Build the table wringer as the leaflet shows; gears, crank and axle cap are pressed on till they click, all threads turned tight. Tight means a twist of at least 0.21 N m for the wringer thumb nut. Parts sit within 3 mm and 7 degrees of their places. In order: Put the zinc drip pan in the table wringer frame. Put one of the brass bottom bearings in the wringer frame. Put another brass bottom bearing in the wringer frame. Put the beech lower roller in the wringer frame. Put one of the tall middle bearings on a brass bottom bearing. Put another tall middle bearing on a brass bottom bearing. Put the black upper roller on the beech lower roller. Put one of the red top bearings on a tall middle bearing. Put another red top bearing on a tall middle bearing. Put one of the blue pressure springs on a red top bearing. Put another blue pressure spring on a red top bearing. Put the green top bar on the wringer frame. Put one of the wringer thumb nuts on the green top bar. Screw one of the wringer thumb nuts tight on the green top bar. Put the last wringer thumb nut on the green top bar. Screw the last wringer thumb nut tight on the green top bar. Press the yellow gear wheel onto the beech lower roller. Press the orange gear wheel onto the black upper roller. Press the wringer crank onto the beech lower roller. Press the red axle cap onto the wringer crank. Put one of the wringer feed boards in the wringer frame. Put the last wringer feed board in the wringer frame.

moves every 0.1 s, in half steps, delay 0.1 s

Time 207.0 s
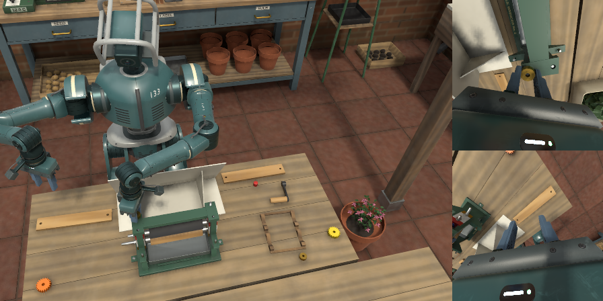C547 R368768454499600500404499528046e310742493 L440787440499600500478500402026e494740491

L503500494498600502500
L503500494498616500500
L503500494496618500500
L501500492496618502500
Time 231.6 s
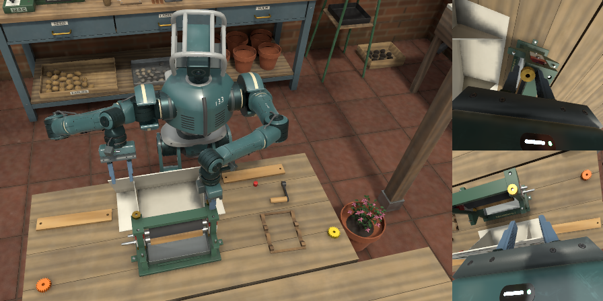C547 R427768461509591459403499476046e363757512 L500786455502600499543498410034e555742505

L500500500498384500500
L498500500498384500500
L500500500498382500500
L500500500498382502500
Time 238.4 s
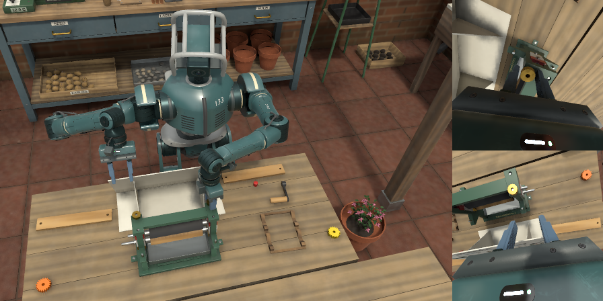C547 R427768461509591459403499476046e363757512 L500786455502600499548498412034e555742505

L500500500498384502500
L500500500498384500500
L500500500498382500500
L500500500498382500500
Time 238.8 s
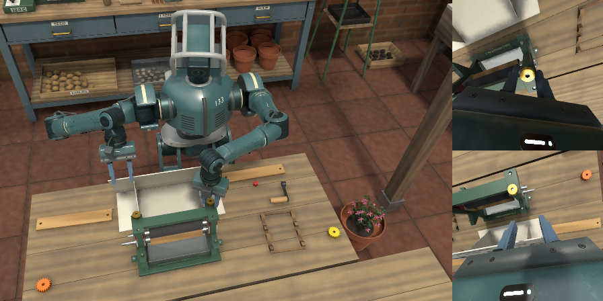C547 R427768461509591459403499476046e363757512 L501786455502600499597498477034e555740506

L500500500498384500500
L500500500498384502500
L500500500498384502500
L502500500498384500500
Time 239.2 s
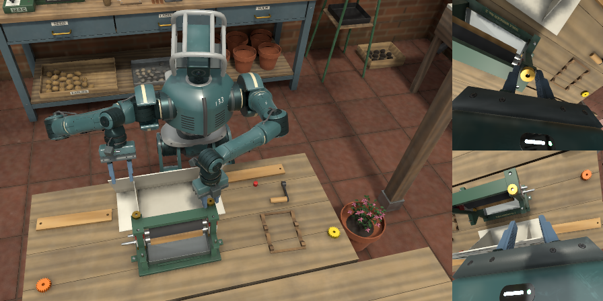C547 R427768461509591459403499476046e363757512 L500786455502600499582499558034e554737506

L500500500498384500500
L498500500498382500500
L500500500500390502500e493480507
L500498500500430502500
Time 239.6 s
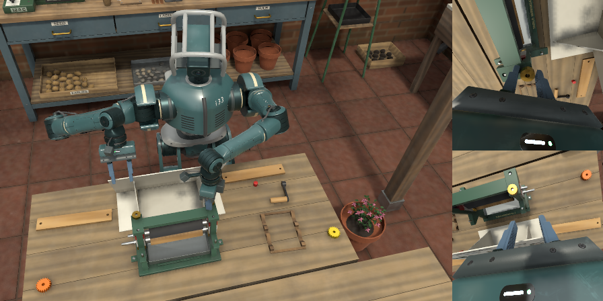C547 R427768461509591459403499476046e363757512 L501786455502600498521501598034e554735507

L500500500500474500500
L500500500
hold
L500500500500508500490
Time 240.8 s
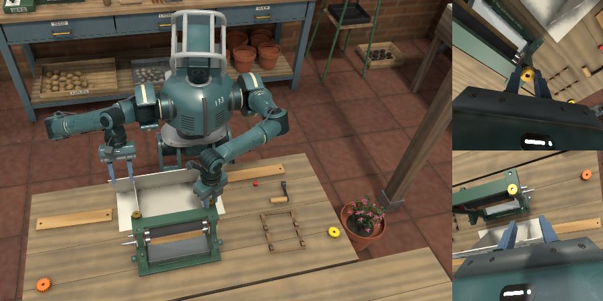C547 R427768461509591459403499476046e363757512 L500786455502600499581499558026e554737507

L500500500502616500500
L500500500502616500500
L500500500502614500500
L500500500502614500500
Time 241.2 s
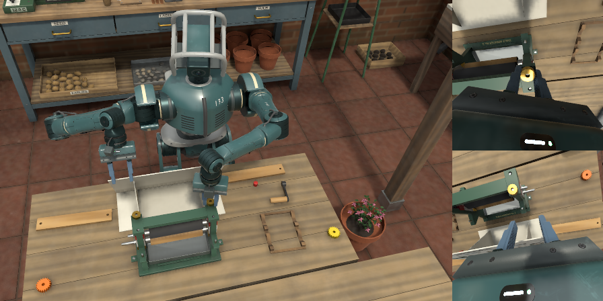C547 R427768461509591459403499476046e363757512 L500786455502600499598498478026e555740506

L500500500502616500500
L500500500502616500500
L500500500502616498500
L500500500502616498500
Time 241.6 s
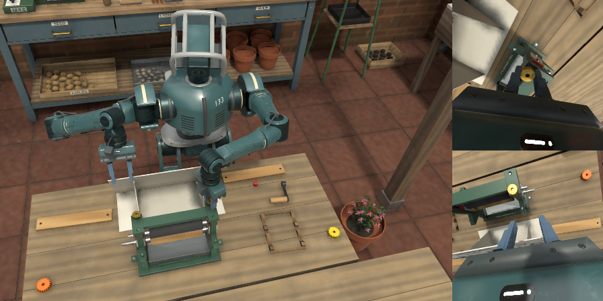C547 R427768461509591459403499476046e363757512 L500786455502600499550498413026e555743505

L500500500502616500500
L500500502502610500500
L500500502502584500500
L500500500502556500500
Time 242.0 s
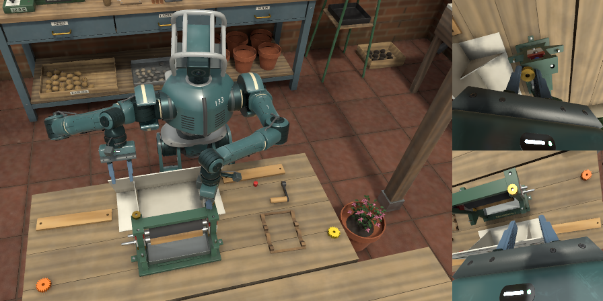C547 R427768461509591459403499476046e363757512 L500786455502600498470499405026e555745504

L500500500502542500500
L500500500500540498500
L500500500500538498500
L500500500502542500500
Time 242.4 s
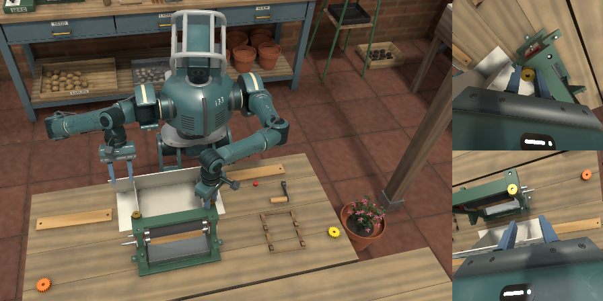C547 R427768461509591459403499476046e363757512 L500786455502600499438500421026e555745504

L500500500502568500500
L500500500502598498500
L500500500502612498500
L500500500502616498500
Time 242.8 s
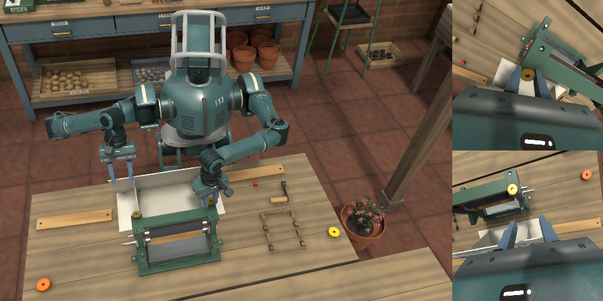C547 R427768461509591459403499476046e363757512 L500786455502600499409501460026e555746504

L500500500502616500500
L500500500502608500500
L500500500500568500500
L500500500500526500500
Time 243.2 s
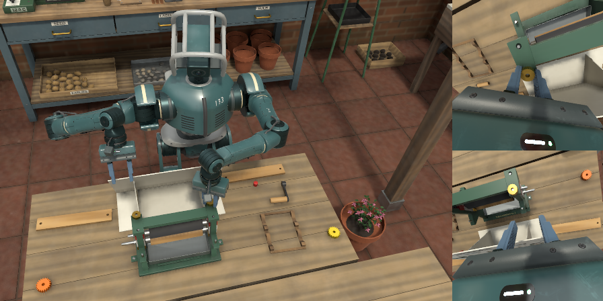C547 R427768461509591459403499476046e363757512 L500786455502600499408502539026e555748504

hold
hold
L500500500500454500510
L500500500498406500508
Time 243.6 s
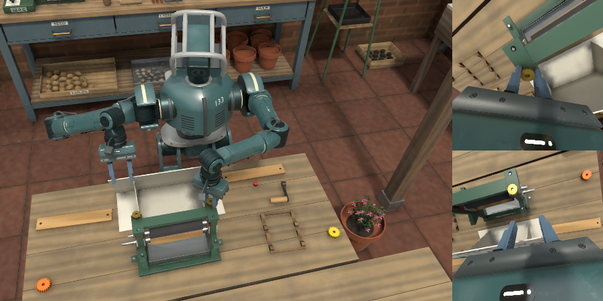C547 R427768461509591459403499476046e363757512 L500786455502600499413502549026e555748504

L500500500498386500500e502486504
L500500500498384500500
L500500500498384500500
L500500500498384500500
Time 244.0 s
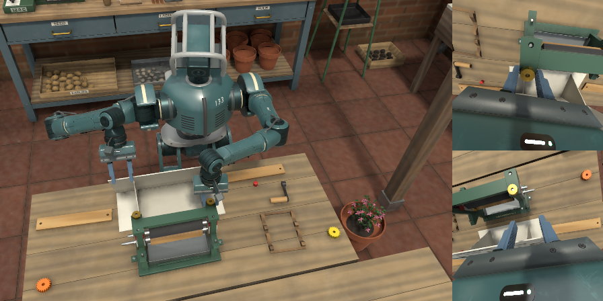C547 R427768461509591459403499476046e363757512 L500786455502600499402502478034e555746504

L500500500498384500500
L500500500498382502500
L500500500498382502500
L500500500498384500500
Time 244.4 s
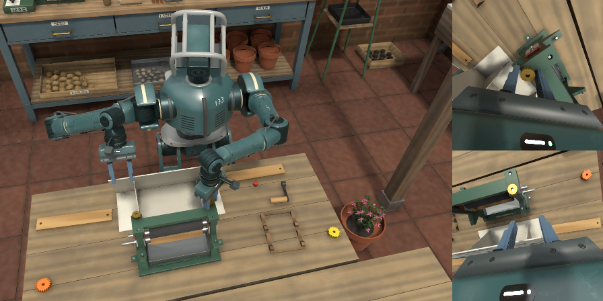C547 R427768461509591459403499476046e363757512 L500786455502600499452500412034e555744504

L500500500498384500500
L500500500498384500500
L500500500498384500500
L500500500498384500500
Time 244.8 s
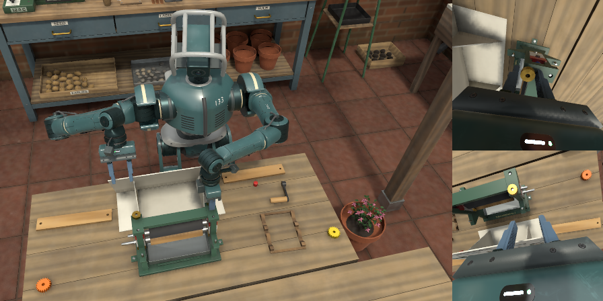C547 R427768461509591459403499476046e363757512 L501786455502600499533499406034e555743505

L500500500498384502500
L500500500498384502500
L500500500498384500500
L500500500498384500500
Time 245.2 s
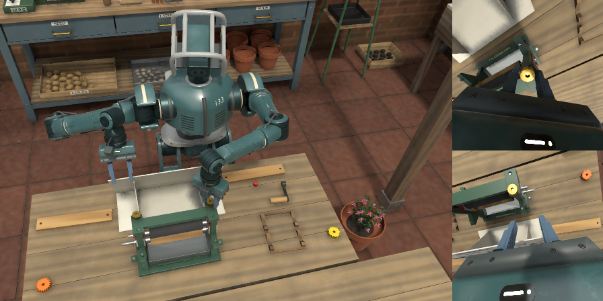C547 R427768461509591459403499476046e363757512 L501786455501600499592498462034e555741505

L500500500498384500500
L500500500498384500500
L500500500498384500500e495480506
L500500500498382500500
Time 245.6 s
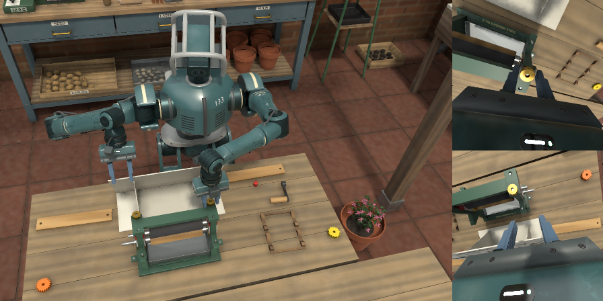C547 R427768461509591459403499476046e363757512 L500787455502600499590499543034e555739506

L500500502498382502500
L500500500498384502500
L502500500498384500500
L500500500500392500500
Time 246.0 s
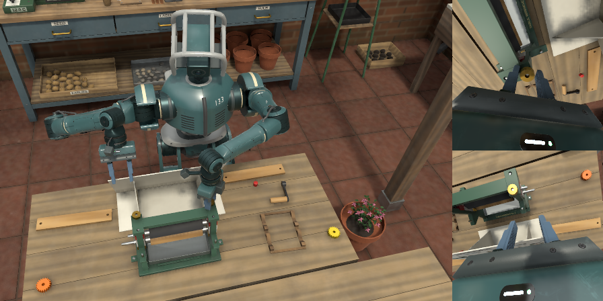C547 R427768461509591459403499476046e363757512 L501787455502600499527501596034e554735507

L500500500500430500500
L500500500
L500500500500496500500
hold
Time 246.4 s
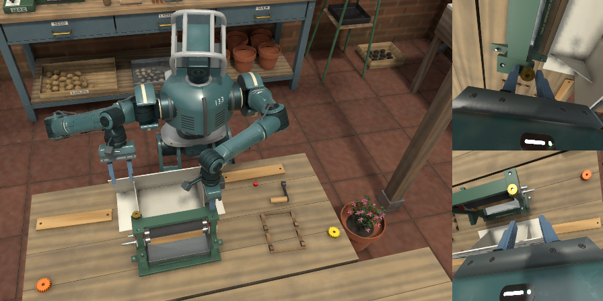C547 R427768461509591459403499476046e363757512 L501787455502600499476501597034e553733508

L500500500500508500490
L500500500500546500500
L500500500502588500500
L500500502502612500500
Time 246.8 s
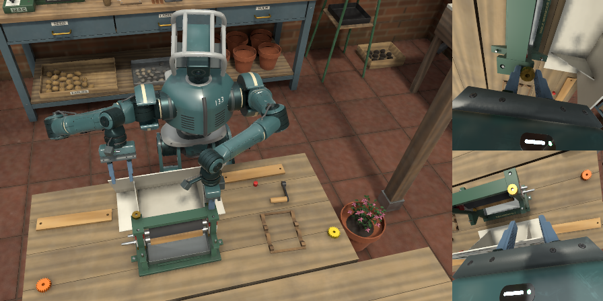C547 R427768461509591459403499476046e363757512 L501786455502600499488501599027e553734508

L500500502502616500500
L500500502502616500496
L500500502502616498500
L500500502502616498500
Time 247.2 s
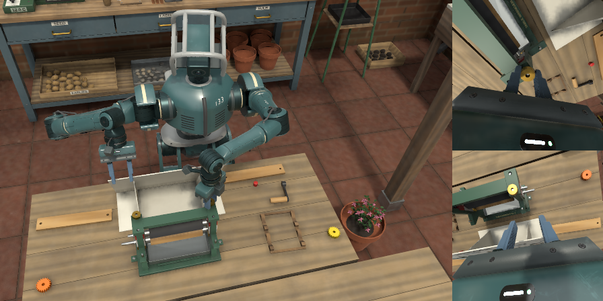C547 R427768461509591459403499476046e363757512 L501786455502600499564500577027e555737507

L500500502502616498500
L500500502504616500500
L500500502504616498500
L500500500502616498500
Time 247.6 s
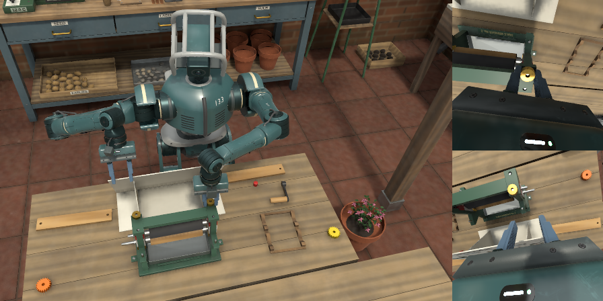C547 R427768461509591459403499476046e363757512 L500787455502600499600498503027e555740506

L500500500502616500500
L500500500502614500500
L500500500502614500500
L500500500502616500500
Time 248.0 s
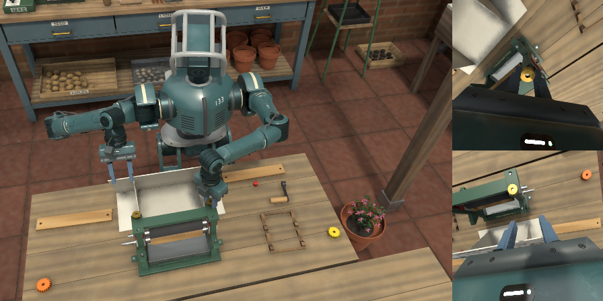C547 R427768461509591459403499476046e363757512 L501787455502600499570498428026e555742505

L500500500502616500500
L498500500502616500500
L498500500502616500500
L498500502502616500500
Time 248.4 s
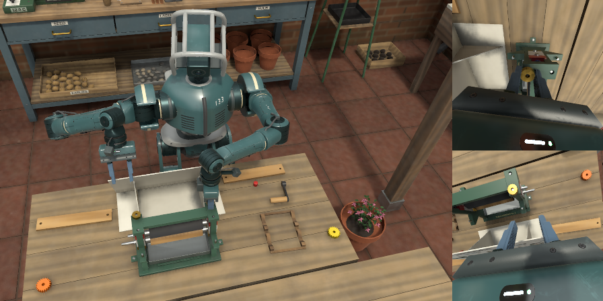C547 R427768461509591459403499476046e363757512 L501787455502600499493499400026e555744504

L500500502502616498500
L500500502502616498500
L500500502504616498500
L500500502504616498500
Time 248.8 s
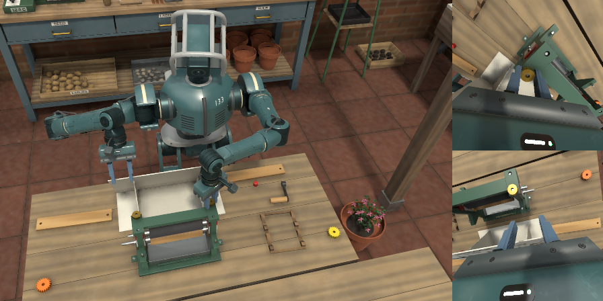C547 R427768461509591459403499476046e363757512 L501787455502600498422500438026e556746504

L500500502504616498500
L500500502502616498500
L500500502502608498500
L500500502502568498500
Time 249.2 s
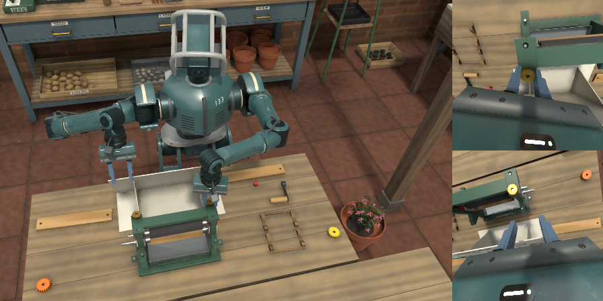C547 R427768461509591459403499476046e363757512 L500787455502600498401502517026e555748504

L500500502502526498500
hold
L500500502500500500500
hold
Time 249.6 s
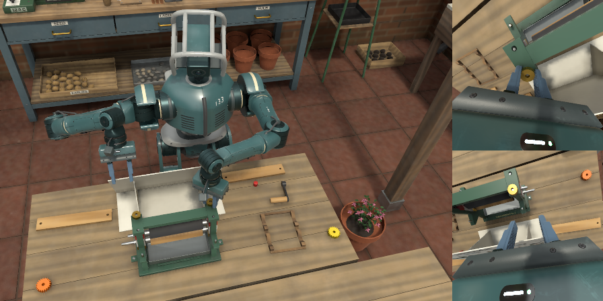C547 R427768461509591459403499476046e363757512 L500787455502600499411502546026e555748503

hold
L500500502500452500508
L500500502500406500500
L500500500498384500500
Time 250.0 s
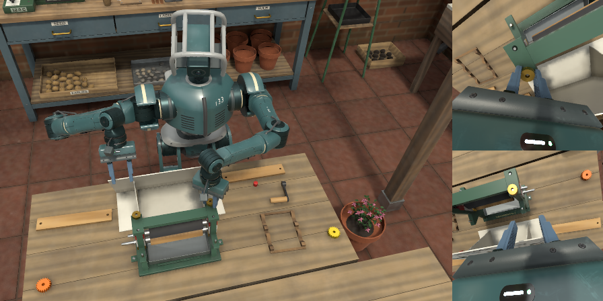C547 R427768461509591459403499476046e363757512 L500787455502600499407502536029e555748504

L500500500498382500500e503486506
L500500500498382502500
L502498500498384502500
L502500500498384500500
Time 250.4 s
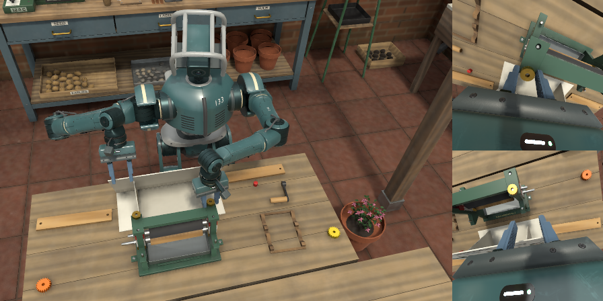C547 R427768461509591459403499476046e363757512 L500787455502600499411501454034e555746504

L500500500498384500500
L498500500498384500500
L500500500498384502500
L500500500498382502500
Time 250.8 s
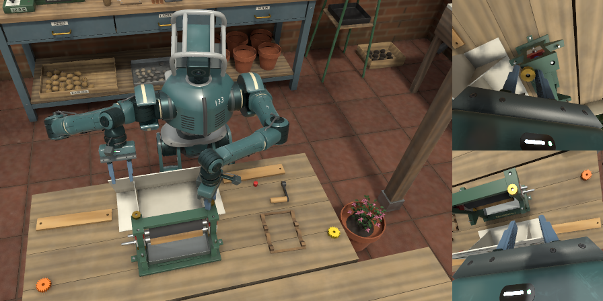C547 R427768461509591459403499476046e363757512 L500787455502600499475499403034e555744504

L502500500498382502500
L500500500498384500500
L500500500498384500500
L500500500498384500500
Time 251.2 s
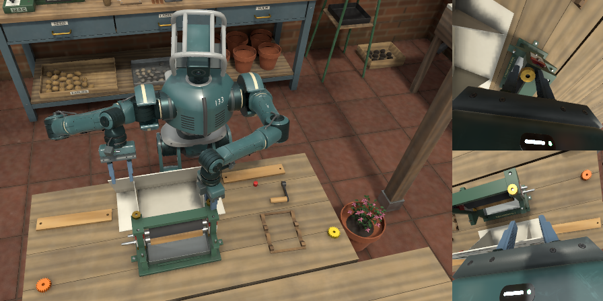C547 R427768461509591459403499476046e363757512 L501787455502600499556498417034e555743505

L500500500498384502500
L500500500498384502500
L500500500498382500500
L500500500498382500500
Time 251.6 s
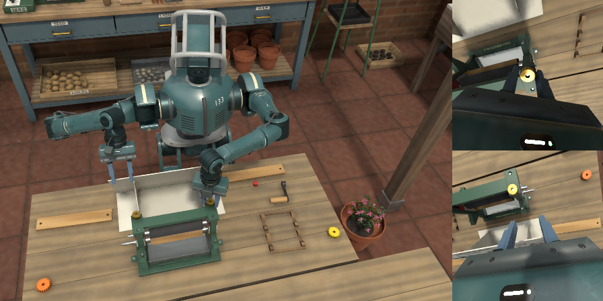C547 R427768461509591459403499476046e363757512 L500787455502600499599498486034e555741506

L500500500498384500500
L500500500498384502500e497482506
L500500500498384502500
L500500500500384500500
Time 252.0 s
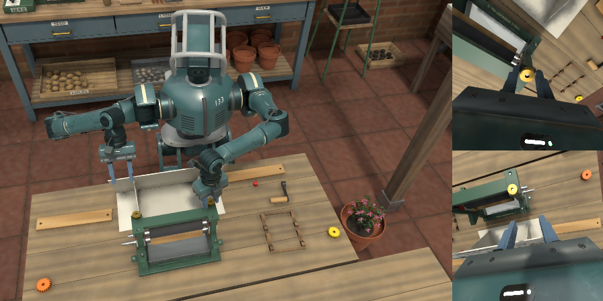C547 R427768461509591459403499476046e363757512 L501787455502600498576500565034e555738506

L500500500500384500500
L500500500498384500500
L500500502498390500500
L500498500498430500500
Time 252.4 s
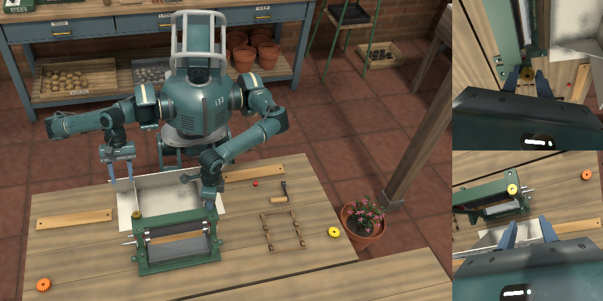C547 R427768461509591459403499476046e363757512 L500787455502600499502501600034e554735507

L500500500500472500500
hold
hold
L500500500500548500490
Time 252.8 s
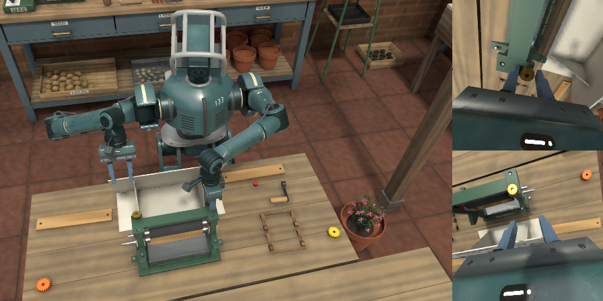C547 R427768461509591459403499476046e363757512 L500787455502600499470501595034e553733508

L500500500502596500500
L500500500502618500500
L498500502502618500500
L500500502502618500500
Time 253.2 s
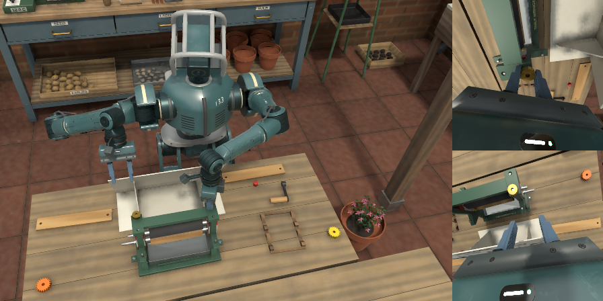C547 R428768461509591459403499476046e363757512 L501787455502600499524501597027e554736507

L500500502502618500495
L500500502502618498500
L500500502502618498500
L500500504504620498500
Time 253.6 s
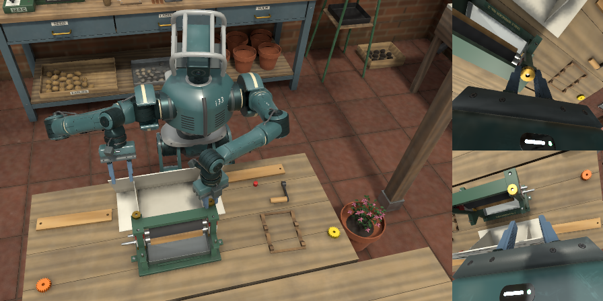C547 R427768461509591459403499476046e363757512 L501787455501600498589500546027e555739506

L500500504504620498500
L500500504502618498500
L500500502502618498500
L500500502502618498500
